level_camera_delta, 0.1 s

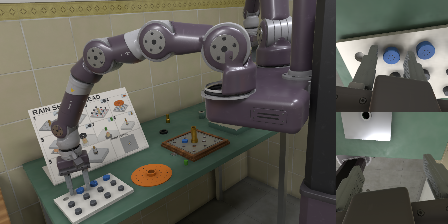R 386 194 1276, 0 100 0, 61 0 79, 94. L -346 482 756, 1 100 0, 92 -1 39, 42. Base. Camera 510, -3 31 95, 100 10 0

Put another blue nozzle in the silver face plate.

R501500500 L500500500500500500460 B500500500
